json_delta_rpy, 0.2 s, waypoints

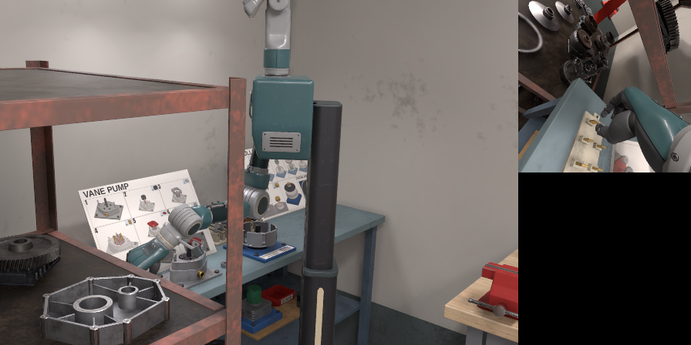R 403 200 48, 30 -20 -93, 70 71 7, 6, tips 15 32 124, 15 61 125, 6 44 74, -10 40 66, -21 39 59. Base. Camera 49 1605 706, 3 -97 -23, -100 -3 3

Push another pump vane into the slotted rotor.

{"arm": {"position": {"x": 0.1, "y": -1.3, "z": -9.3}, "thumb": {"thumb_x": -0.1, "thumb_y": 0.2, "thumb_z": 0.0}, "index": {"index_x": -0.1, "index_y": 0.4, "index_z": -0.2}, "middle": {"middle_x": -0.1, "middle_y": 0.1, "middle_z": -0.4}, "ring": {"ring_x": 0.0, "ring_y": 0.0, "ring_z": -0.2}, "little": {"little_x": -0.1, "little_y": 0.1, "little_z": -0.6}}, "base": {"forward": 0.0, "left": 0.1, "turn_left": 0.0}}
